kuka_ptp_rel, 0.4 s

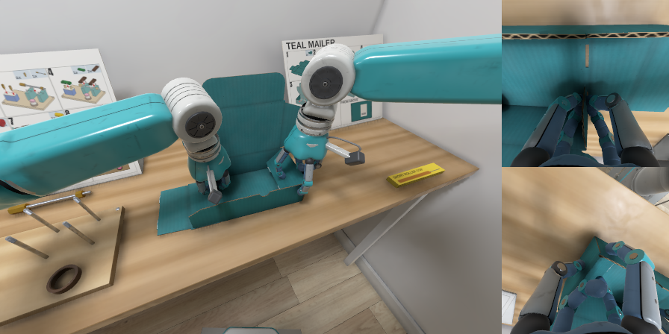R joints 56 27 -71 85 60 -79 -25, 449 -101 874, 5 3 -100, -4 100 3, 27, tips 0 -10 124, 46 0 123, 0 31 126, 17 0 79. L joints 36 16 -52 87 27 -88 30, 444 89 843, 22 0 -98, -87 46 -19, 0, tips 0 8 120, 6 0 123, 0 -6 123, -9 0 123. Torso joints 569. Base. Head 1 43. Camera 159 1 1168, 73 1 -69, 1 -100 0

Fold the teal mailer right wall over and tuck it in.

R: PTP_REL {A1 -0.02, A2 0.05, A3 0.00, A4 0.08, A5 -0.01, A6 0.01, A7 0.02}
R: GRIP(24.6)
R: SET_thumb({thumb_x 0.0, thumb_y -2.6, thumb_z -1.4})
R: SET_index({index_x 2.3, index_y 0.0, index_z 0.1})
R: SET_middle({middle_x 0.0, middle_y -8.0, middle_z 1.0})
L: GRIP(0.0)
L: SET_thumb({thumb_x 1.0, thumb_y 2.7, thumb_z 1.9})
L: SET_index({index_x 5.0, index_y 0.0, index_z 4.0})
L: SET_middle({middle_x 0.0, middle_y -4.8, middle_z 3.8})
L: SET_ring({ring_x -5.7, ring_y 0.0, ring_z 3.9})
